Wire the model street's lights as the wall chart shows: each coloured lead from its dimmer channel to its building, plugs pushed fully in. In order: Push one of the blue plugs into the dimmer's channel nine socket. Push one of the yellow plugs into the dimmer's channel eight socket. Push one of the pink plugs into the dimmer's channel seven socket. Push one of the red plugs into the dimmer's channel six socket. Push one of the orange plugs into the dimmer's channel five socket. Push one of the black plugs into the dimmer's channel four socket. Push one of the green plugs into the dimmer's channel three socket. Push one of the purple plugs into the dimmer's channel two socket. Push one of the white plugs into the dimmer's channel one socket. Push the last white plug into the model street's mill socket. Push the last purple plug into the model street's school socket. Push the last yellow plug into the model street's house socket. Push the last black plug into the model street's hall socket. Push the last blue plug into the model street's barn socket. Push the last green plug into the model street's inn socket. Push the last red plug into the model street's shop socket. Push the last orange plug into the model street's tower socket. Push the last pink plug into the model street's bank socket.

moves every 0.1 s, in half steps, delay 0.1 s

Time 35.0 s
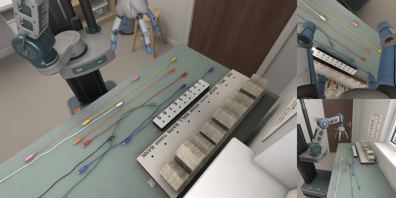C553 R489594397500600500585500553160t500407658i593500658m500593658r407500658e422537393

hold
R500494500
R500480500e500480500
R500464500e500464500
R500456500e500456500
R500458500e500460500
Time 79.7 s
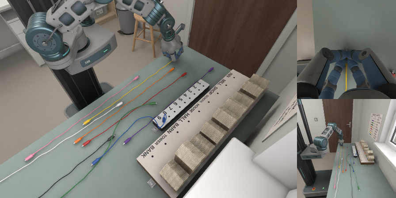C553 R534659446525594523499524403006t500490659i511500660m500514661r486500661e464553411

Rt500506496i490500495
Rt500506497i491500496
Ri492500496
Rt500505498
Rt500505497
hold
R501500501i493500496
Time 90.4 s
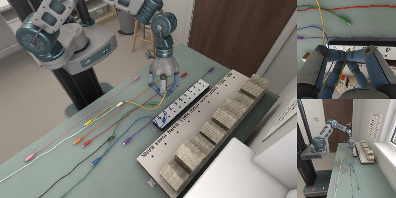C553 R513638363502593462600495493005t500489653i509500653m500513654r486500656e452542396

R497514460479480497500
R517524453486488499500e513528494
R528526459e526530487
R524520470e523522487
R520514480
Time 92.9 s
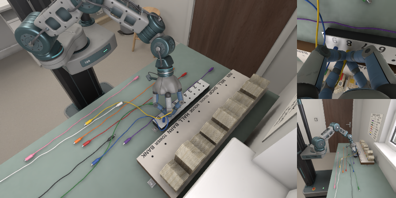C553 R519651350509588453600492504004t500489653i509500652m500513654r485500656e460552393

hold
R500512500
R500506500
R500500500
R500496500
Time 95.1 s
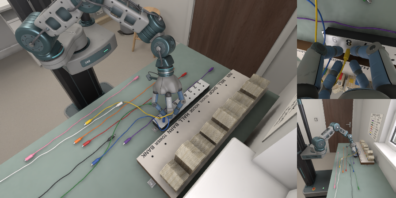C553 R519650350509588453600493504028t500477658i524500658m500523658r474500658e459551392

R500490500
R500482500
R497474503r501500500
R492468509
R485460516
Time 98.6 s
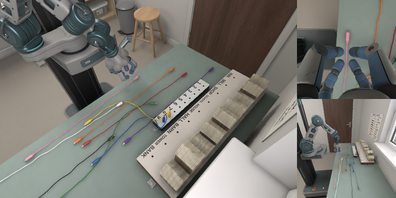C553 R472645403522595524506523403023t500479657i521500657m500521657r480500657e412530396

R503512500503506497500
R500506503501504499500
hold
hold
hold
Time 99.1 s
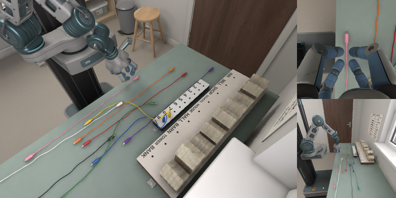C553 R473647403524594524503524403023t500479657i521500657m500521657r480500657e413530395

R509510508
R520522520
R529530530
R533534534e551516503
R529534530e548516503
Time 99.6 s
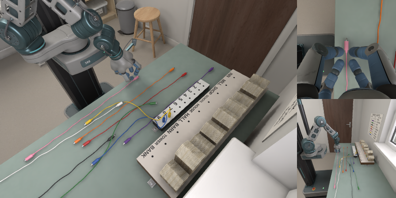C553 R478653409523594524503524403023t500479657i521500657m500521657r480500657e421533396

R521528521500500497500e535516503
R511520512
R504518507
R503514503
R501510501
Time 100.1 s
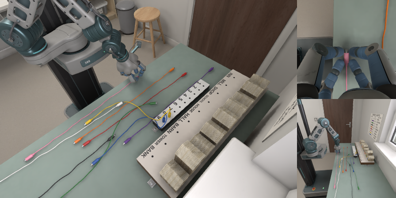C553 R482659412524594524503524403023t500479657i521500657m500521657r480500657e428537396

hold
R500502500
hold
Rt500505500i495500500m500496500r504500500
hold
Rt500505500i495500500m500496500r504500500
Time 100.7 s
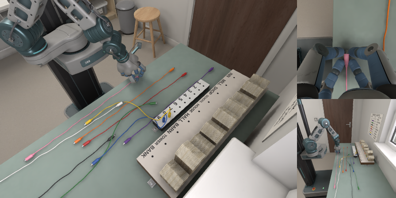C553 R482659412525594524503524403017t500483658i518500657m500518657r482500657e428537396

Rt500505500i495500500m500496500r504500500
Rt500505500i495500500m500495500r505500500
Rt500505500i495500500m500495500r505500500
Rt500505500i495500500m500494500r506500500
R500502500t500506500i495500500m500493499r507500499
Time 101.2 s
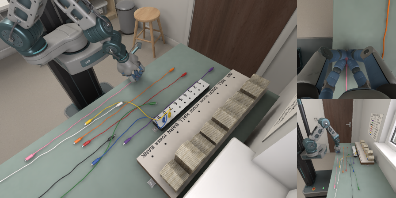C553 R482659412525594524503524403007t500489658i512500658m500515659r485500659e428537396

R500502500i494500499m500492498r508500498
Ri494500499m500491498r509500498
Rt500507497i492500496m500491496r509500496
Rt500508496i491500495m500489495r510500495
Rr510500495
Rt500506496
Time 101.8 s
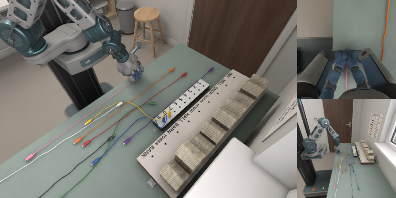C553 R482659412524594524503524403004t500491659i511500659m500514660r486500660e428537396

Ri492500496
hold
Ri493500496
hold
R501500501t500505497
R501496501
R501488501i494500496
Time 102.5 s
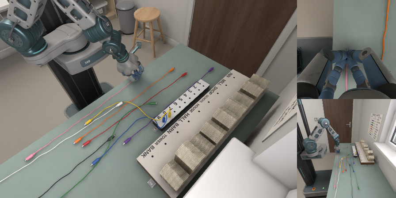C553 R482659412524594524503524403003t500490658i511500659m500513659r487500659e428537396

R500480500
R500474500
R500470500i494500497
R500476500
R500488500t500504497
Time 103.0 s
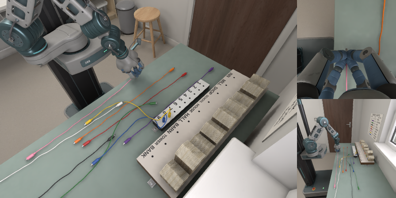C553 R482652412525594524503524403003t500491658i511500658m500513659r487500659e424533397

Ri495500497
Rt500504498
hold
R500490500499500499500
R500472500496502496500t500504498
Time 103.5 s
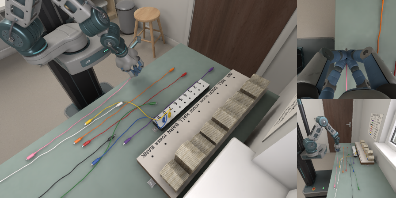C553 R482651412525594524503524403004t500490658i511500658m500513659r487500659e423532397

R513462494493504490500
R539466484489506485500
R568476474487508482500t500503498
R588486467485508481500i496500498
R596492463485508481500
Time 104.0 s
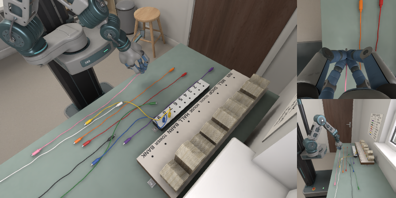C553 R495643406539591513500514401004t500490658i511500658m500513659r487500659e422530399

R600494462484508479500i496500497
R601492460484510479500
R599492460484510479500
R599494460483508478500t500503498i496500498
R599496460481508479500
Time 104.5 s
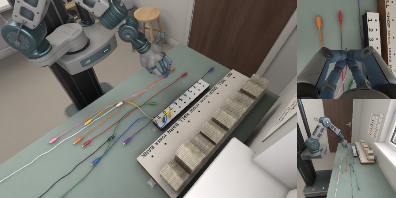C553 R523641396555584497494500400004t500490657i512500657m500513659r487500659e435537398

R587504462484508482500
R568516468489506488500
R544526474493504493500
R525530480
R514530485
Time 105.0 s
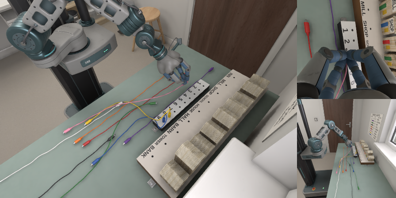C553 R539646387562578487489493401004t500490657i512500657m500513659r487500659e447545397

R511528488
R508524491
R506518492500498497500
R503510495502498496500
R499508496502498496500
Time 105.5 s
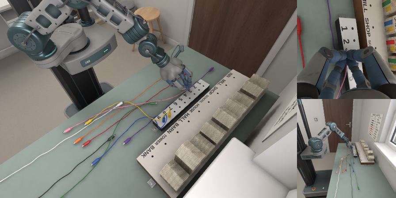C553 R541651385563577488490493401004t500490657i512500657m500513659r487500659e450549396

R500504497502498496500t500501499i498500498m500492496r508500496
R500504497503498497500t500495500i504500500m500498497r502500497
R500506497504496496500t500488500i511500500m500504498r496500498
R499506496505496493500t500487501i512500501m500506499r494500499
R497508494506494492500t500492500i508500500m500507499r493500499
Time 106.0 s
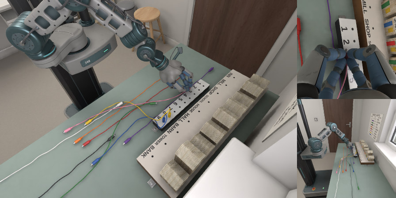C553 R541652385567574492492496400017t500479657i520500657m500515657r485500657e450550393

R499508496509488486500t500498500i503500501m500506500r494500500
R497510494512486481500t500501500i499500500m500505500r498500500
R495510494515484478500t500502500m500504501
R495512494517482477500t500502500i498500500r501500500
R493514493517482477500e488552444
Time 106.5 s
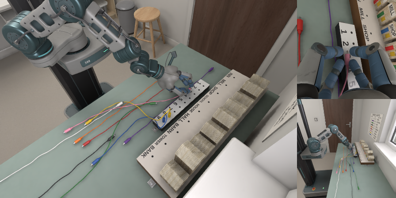C553 R541653384579561508505507400023t500478657i522500657m500521657r480500657e447556383

R493514495518484478500t500501500i498500500e487562447
R496510496517484480500t500501500
R497508497512488484500m500500501
R497508497508492491500t500501500m500499501
Rt500502499i497500499m500499500r503500499
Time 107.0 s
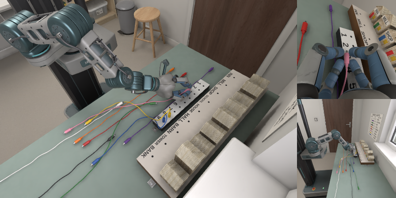C553 R541654382586545523518516403021t500480657i520500657m500520657r480500657e445568373

R500506503501498501500t500508496i487500494m500488494r513500494
Rt500516491i476500486m500477486r525500486
R500504503t500519489i471500481m500470480r532500479
Rt500509495i486500491m500478487r523500486
R499500501t500501499i495500497m500486493r515500492
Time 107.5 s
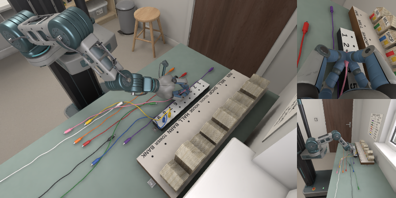C553 R541654383586545524519517403008t500490652i508500652m500516655r484500656e445569372

R499498501t500507495i486500490m500477486r524500484
R500496503t500511493i481500486m500472482r529500480
R500494503t500512493
R497492503i481500487m500473482
R496490504499502501500t500506497i488500493m500480488r522500487
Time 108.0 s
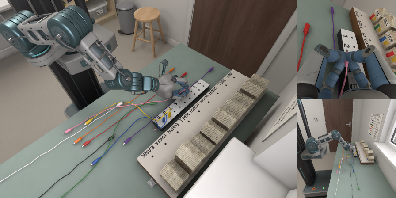C553 R540653383586546524519517403007t500490652i508500651m500516655r484500656e444567373

R494484508497504505500t500505498i490500494m500482490r520500489
R495478512495504507500
R492474512494506508500t500507496i488500492m500480488r522500487
R492474512494508511500t500509495i485500490m500477486r525500484
R494480511495506510500t500511493i481500487m500473482r529500481
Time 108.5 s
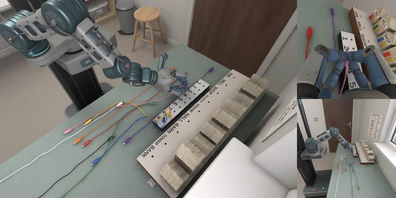C553 R538648386583552518513513402008t500489653i508500652m500516655r484500656e442557379

Rt500511493
R500498500t500508496i485500491m500477486r524500485
Rt500505497i489500493m500482489r520500488
R500500500
Ri489500493
R499498501500496503500t500507496i487500492m500479488r522500486
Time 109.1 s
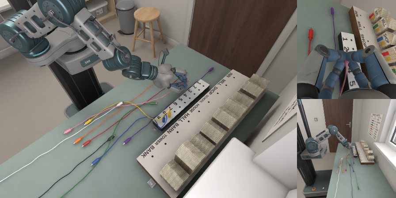C553 R538647386582554517511513401009t500489653i508500652m500517655r484500656e442555381

R499494501498492507500t500509495i484500489m500476485r526500484
R499492501497494508500t500512493i481500487m500472482r529500481
R500496503498496504500
Rt500507496i487500491m500479487r523500486
Rt500505497i489500493m500482489r520500488
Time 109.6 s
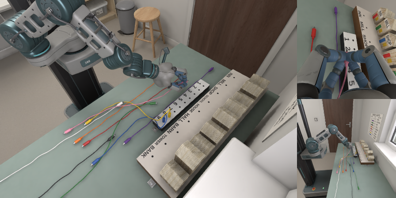C553 R537646387579558519515512402007t500490652i508500652m500516655r484500656e442553380

hold
R499494501498494507500
R497488503495486515500t500508496i486500491m500478487r523500486
R494482503492480521500t500510494i483500489m500475484r526500483
R496488504492484515500t500512493i481500487m500473482r529500481
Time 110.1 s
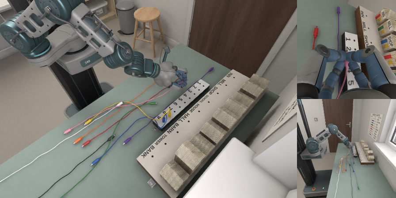C553 R537644387573564523521511403008t500489653i508500652m500516655r484500656e442550380

hold
Rt500509495i485500490m500476486r525500484
R500500500t500505497i489500493m500482489r520500488
hold
R500498500498496504500
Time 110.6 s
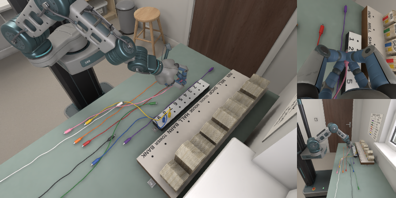C553 R536643388569568525526509404008t500489653i508500652m500517655r484500656e442549380

R499494499497492508500t500507496i488500492m500480488r522500487
R495492494492486512500t500509495i485500490m500477486r525500484
R492494494491484514500t500512493i481500487m500472482r529500481
hold
Rt500508496i486500491m500478487r523500486
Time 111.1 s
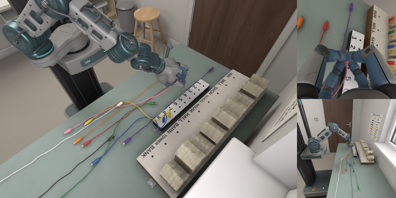C553 R535642387560575527534507406007t500490652i508500652m500516655r484500656e443547379

Rt500505497i489500493m500482489r520500488
hold
hold
R497498497497496505500t500507496i488500492m500480488r522500487
R495496494492490509500t500509495i485500490m500477486r525500485
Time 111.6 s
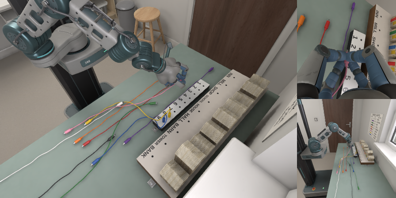C553 R535642387560575527534507406009t500489653i508500652m500517655r484500656e443547379

R495496491491488511500t500511493i481500487m500473482r528500481
hold
Rt500506497i489500493m500481489r520500488
Rt500505497
hold
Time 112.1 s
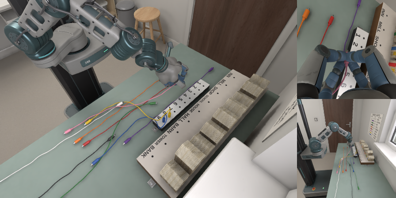C553 R534642385554580527540505408008t500489653i508500652m500516655r484500656e444546378

R499500499499498501500t500506497r521500488
R495498494493490507500t500508495i485500490m500477486r524500485
R492496491489484512500t500511494i482500488m500474484r527500482
R496498496492490509500t500512493i481500487m500473482r529500481
Rt500510494i483500488m500475484r526500482
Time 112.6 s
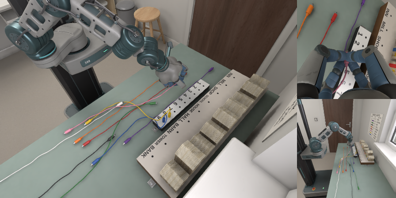C553 R532641384547584527546502411008t500490652i508500652m500516655r484500656e445546378

Rt500505497i489500493m500482489r520500488
R500500500
R499500499
R495498494493490507500t500507496i488500492m500480488r521500487
R491496490485480513500t500509495i485500490m500477486r524500485
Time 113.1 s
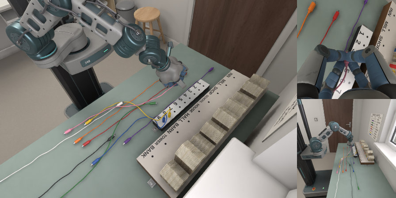C553 R532642384546585526547502412009t500489653i508500652m500517655r484500656e446545378

R492496488484480515500t500511494i482500488m500474484r527500482
Rt500512493i481500487m500473482r529500481
R497498497t500509495i484500490m500476485r525500484
Rt500505497i489500493m500482489r520500488
R500500500
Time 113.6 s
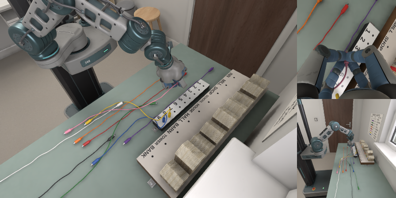C553 R530641382536590523557498418008t500490653i508500652m500516655r484500656e447545379

R500500500
Rt500507496i487500492m500479488r522500487
Rt500510494i484500489m500476485r525500484
Rt500511493i481500487m500473482r528500481
R499500499497496503500t500509494i484500489m500476485r526500483
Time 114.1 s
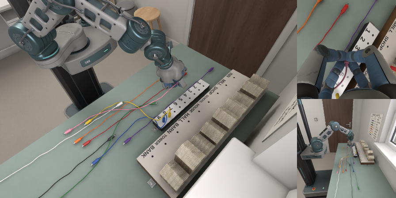C553 R530641382536590523556498417008t500489653i508500652m500516655r484500656e447545379

R495498494490488507500t500505497i489500493m500482489r520500488
R491496490482482510500i489500494
R488496487477478513500
R487496485475476511500t500508496i486500491m500478487r523500486
R487496485475474511500t500510494i483500488m500475484r526500483
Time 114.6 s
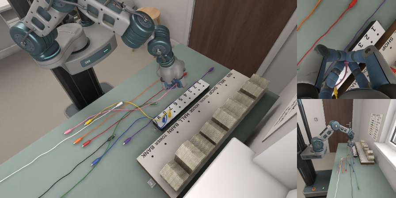C553 R528640379527595515568492427009t500489653i508500652m500517655r484500656e449543382

R485496486472474511500t500512493i481500486m500473482r529500481
R487496488471476510500
R485496486471476507500i481500487
R484496485473476506500
R484496485471476504500m500472482
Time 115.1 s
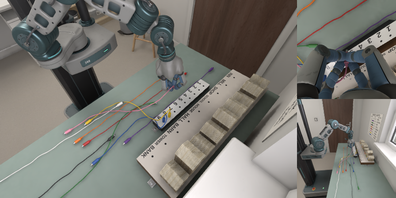C553 R524639375518598496584483449008t500490652i508500651m500516655r484500656e449540388

R485498486470474503500
R485498486470474500500
R484496485472476498500
R482496486472476498500
R484496488472476496500
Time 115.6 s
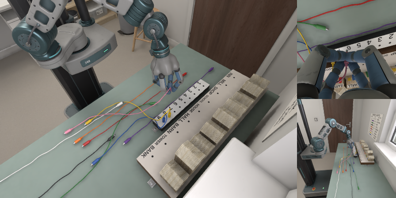C553 R519638370521595475593473476007t500490652i508500651m500516655r484500656e446538394

R485498484472476493500
R486502481474474491500
R499512474478478493500
R518526463485488495500e517526495
R531534459492494497500e526534487
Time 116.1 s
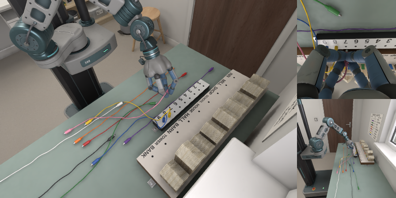C553 R518640364533585460594465503007t500490652i508500651m500516655r484500656e444539396

R526528466
R520520477
R515516484
R513512488
R509508492
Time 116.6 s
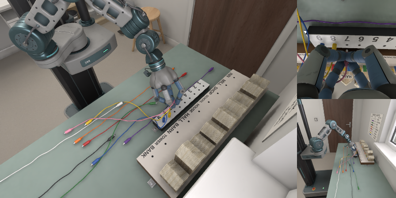C553 R524646356535584459593464505007t500490652i508500651m500516655r484500656e450544393

R506504495
hold
hold
hold
hold
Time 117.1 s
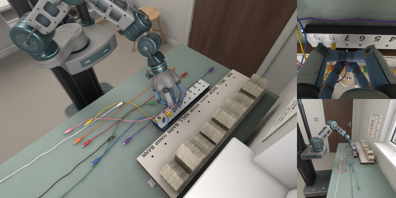C553 R525647355535584459593464505007t500490652i508500651m500516655r484500656e450545393

hold
hold
R499510501
R499518501
R499518501
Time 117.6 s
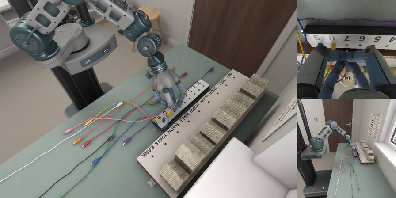C553 R525648356535584459593464505007t500490652i508500651m500516655r484500656e451546393

R500514500
R500512500
R500512500
R500516500501500501500
R500520500
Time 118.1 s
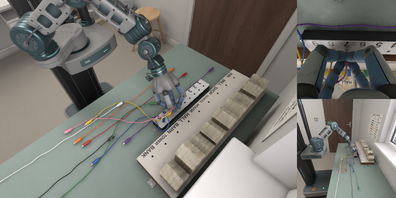C553 R525651356535584459593464505007t500490652i508500651m500516655r484500656e452547393

R499522499
R497524500
R499522499
hold
R499512499
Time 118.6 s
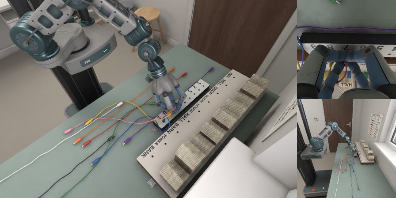C553 R525653356535584458593463505007t500490652i508500651m500516655r484500656e453548393

R499506499
R500502500
R500498500
R500496500
Rr529500480
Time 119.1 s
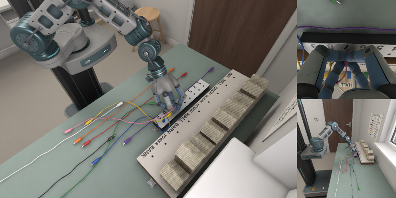C553 R524653356534585459593464505007t500490652i508500651m500516655r484500656e453547392

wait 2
Rt500510494i483500489m500475484r526500483
Rt500501499i495500497m500487493r514500492
Rt500491504i510500504m500502500r498500500
Rt500487505i515500506m500507502r493500502
Rt500490504m500508502r492500501
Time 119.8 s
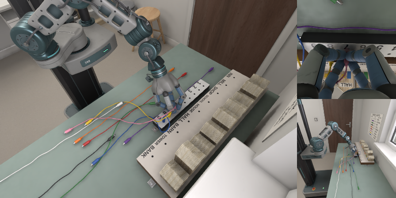C553 R525652356535584459593464505018t500482656i515500655m500519656r481500657e453547392

Rt500494502m500506502r493500501
Rt500496501i505500501m500502501r495500501
Rt500496501i505500501r496500501
hold
R497504500t500496502i505500502
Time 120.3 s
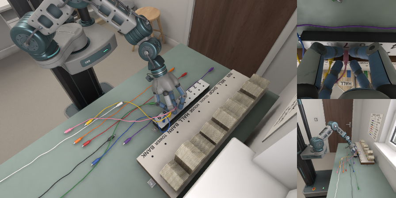C553 R525652356535584459593464505027t500478657i521500656m500524658r474500658e453547392

R497502500i505500502r499500500
R497500500t500496502r501500500
R497494500i505500502
R497486500
R496476501t500500499i501500501r501500500
